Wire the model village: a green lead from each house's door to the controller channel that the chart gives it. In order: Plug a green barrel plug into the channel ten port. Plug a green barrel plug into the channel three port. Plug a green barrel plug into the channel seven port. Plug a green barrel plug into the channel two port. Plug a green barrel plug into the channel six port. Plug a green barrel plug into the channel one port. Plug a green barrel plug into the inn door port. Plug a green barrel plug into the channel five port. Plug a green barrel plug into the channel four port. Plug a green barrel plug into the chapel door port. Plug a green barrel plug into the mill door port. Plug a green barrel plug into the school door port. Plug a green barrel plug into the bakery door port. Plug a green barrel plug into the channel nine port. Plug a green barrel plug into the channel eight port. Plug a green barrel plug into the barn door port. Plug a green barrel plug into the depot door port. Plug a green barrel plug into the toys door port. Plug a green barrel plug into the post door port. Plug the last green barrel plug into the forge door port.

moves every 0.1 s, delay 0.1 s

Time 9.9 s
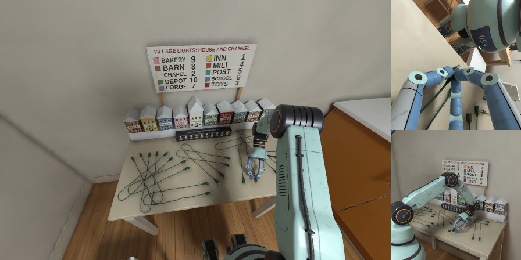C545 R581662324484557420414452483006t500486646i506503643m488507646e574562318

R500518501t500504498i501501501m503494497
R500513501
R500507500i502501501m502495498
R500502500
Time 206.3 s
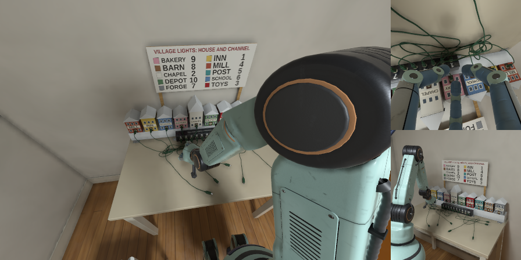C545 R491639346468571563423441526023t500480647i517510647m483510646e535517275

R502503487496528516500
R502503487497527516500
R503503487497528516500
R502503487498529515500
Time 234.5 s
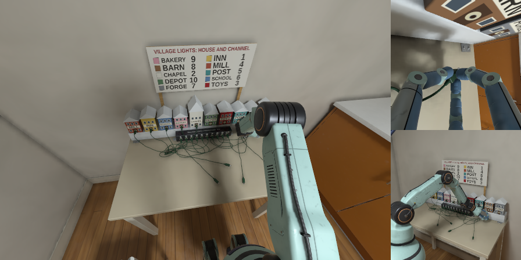C545 R609660405566557549575453455008t500487646i507504644m488507646e560558318

R500487498501498499500i495497497
R500481497502494497500t500508496m509491494
R500479495503488494500m508490495
R500481494504484494500
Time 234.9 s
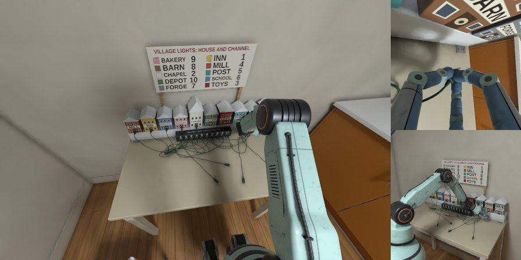C545 R609654405564554555577450459004t500487646i503502641m489508646e561551314

R499484494505481495500t500510495i496498498m510489493
R499486494504480497500t500509496i498499499m508490494
R499488494504479499500t500510495i497498498m510489493
R499490496503479502500t500512494i495497496m512487491
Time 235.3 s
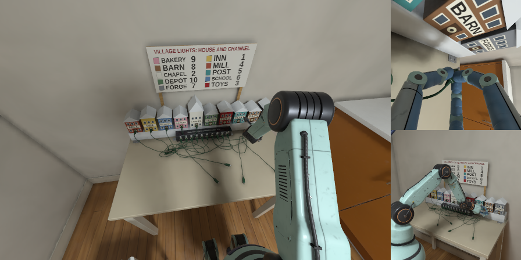C545 R608646403548546575582448479003t500488646i503502641m489508646e566544309

R499493497502480503500t500514492i492495494m515486489
R500494498501480504500t500516491i491494493m517484487
R500496500500479504500t500517490i489493492m519483485
R500498503499479504500t500518489i488493491m520482484
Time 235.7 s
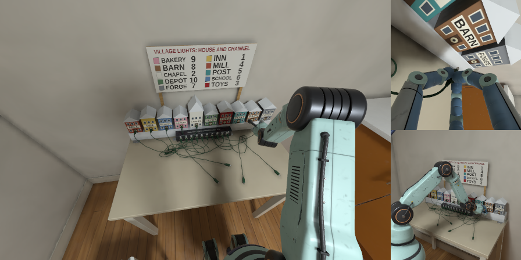C545 R606643402521545587588452504002t500488645i502501640m489507646e575541305

R500500506498480503500
R500503509497483502500
R499506511498486501500
R499507512499491500500
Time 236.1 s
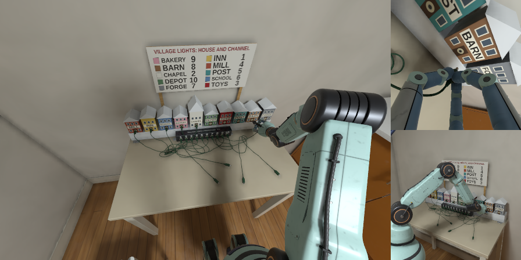C545 R604644405495549587585456529001t500488645i501501640m489507646e582544305

R499507511500496500500t500513494i495497497m513485490
R499504507t500512494m512485490
R499502502
Rt500513493
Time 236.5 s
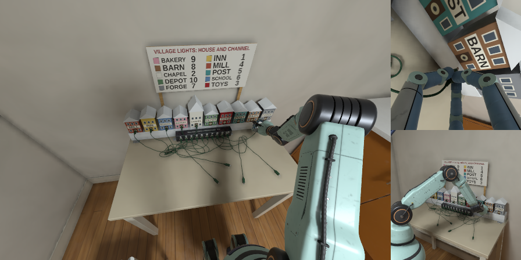C545 R604646408490549587583456534002t500487646i501500640m489507646e583548307

hold
R500499501500499500500
R500499507503497500500
R500499513505495500500
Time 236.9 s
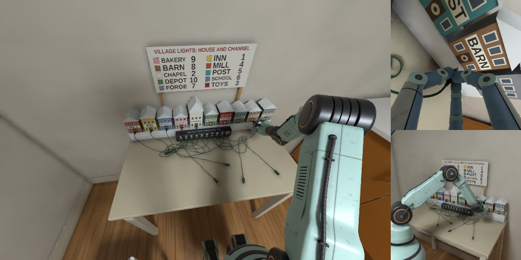C545 R604646409489548587583456535002t500488646i501500640m489507646e583549308

R499499513504495500500m512484490
R499499511503497501500
R499500509
R500500508
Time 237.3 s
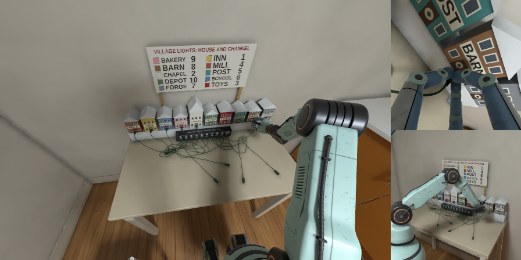C545 R603646414484543589581455537002t500487646i501500640m489507646e585553310

R499499507
R498501507
R498500508t500515492i495497496m513483489
R498500509t500517491i493496495m516483487
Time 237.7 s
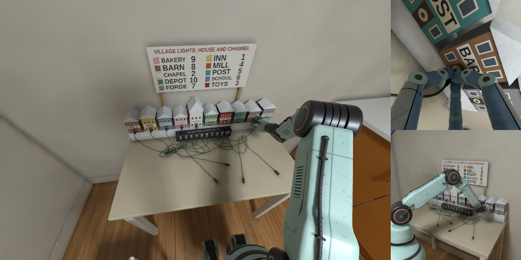C545 R603646417484544589581455537002t500487646i501500640m488506646e584554311

R498501509t500519489i491495493m518482485
R498501509m520482484
R498501509
hold
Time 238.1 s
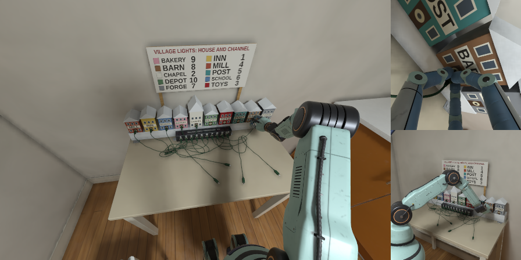C545 R602646419484544589581455537001t500487646i500500639m488505646e584555311

hold
R499501502t500510495i496497497m511490493
R500500500t500499500i500499500m501500500
R500500499t500498500i502501500m498501500
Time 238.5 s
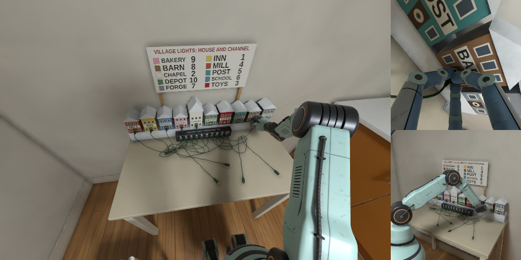C545 R603646418484544589581455537002t500487646i501500640m488506646e584555311

R500500499t500496500i504502500m496501500
Rt500496500m496501500
R500499498
R500495493499500500500t500499500i504503502
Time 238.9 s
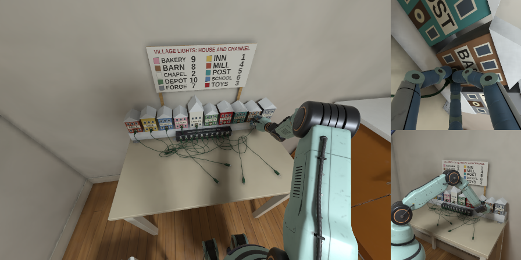C545 R603646418484543589581455537010t500482646i504501640m484508646e584554311

R500491485498500499500t500499500i508505504m499501500
R498487476496500492500i510506505m500502500
R496485470493500484500t500499500i509505504m500502500
R493487470490498477500i506504503
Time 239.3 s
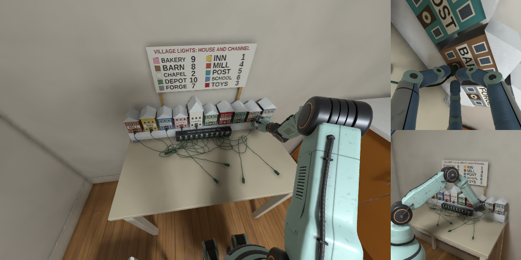C545 R602642410488548587577450539018t500481646i512506644m483509646e581543305

R491491473488495473500
R491493475487492472500i502502501
R490495477486490472500
R490496477484489473500t500499501i501501501
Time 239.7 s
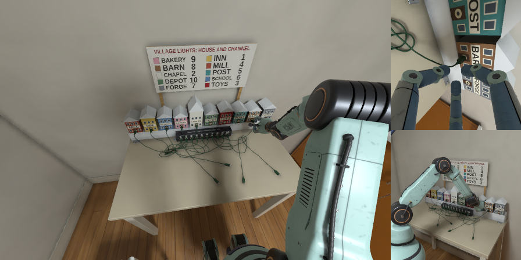C545 R600638398504563577549432554022t500481646i516509646m483510646e572531297

R489497477483488474500
R489498479482486476500
R490499480481486478500
R491500483483487482500
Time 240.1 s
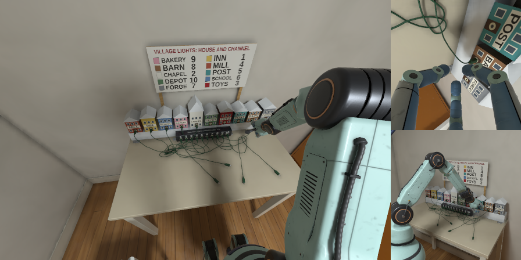C545 R596637388517577562510436577024t500480647i517510647m483510646e565526292

R491501486485488487500
R492502487486489489500
R491501485484486489500
R490501483480483487500
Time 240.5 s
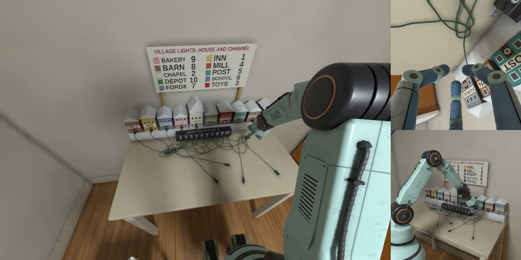C545 R592638381524584548483455588024t500480647i517510647m483510646e561524290

R489502482477481488500
R489503482476480490500
R489503482476480493500
R489504482475479495500
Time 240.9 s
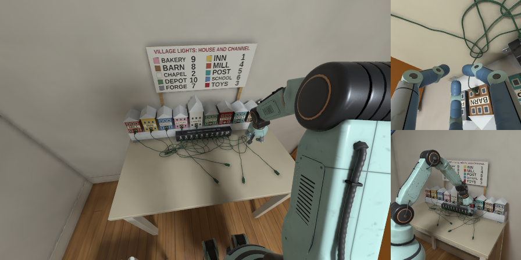C545 R588639373528592526452490587024t500480647i517510647m483510646e559525291

R490505483475479498500
R490505484475479500500
R490505484476479503500
R490506484476479506500
